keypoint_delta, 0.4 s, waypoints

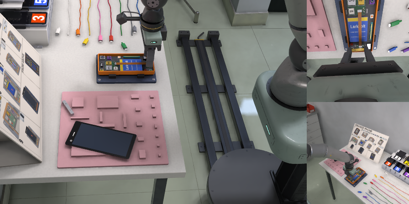R 55 867 1013, 0 100 0, -14 0 99, 39. Camera 918, 6 72 69, 100 -8 0

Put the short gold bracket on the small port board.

R499504508497501505503501497
